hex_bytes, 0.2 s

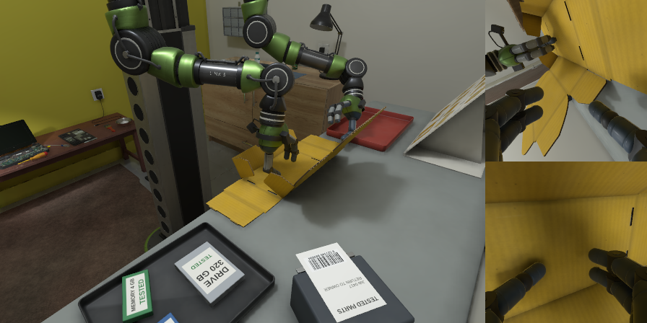R 100 404 648, 30 92 26, 60 -39 70, 46, tips 0 -31 144, 12 32 146, -12 32 146. L 284 359 777, -53 27 -81, 54 84 -7, 49, tips 0 34 146, 12 -33 147, -12 -33 147. Base. Camera 435, -1 52 86, 100 3 0

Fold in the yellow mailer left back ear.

80080080080080080091A8007F18058008008008008008007988C990788D7F384E9A0800800800800800800800800800800800800
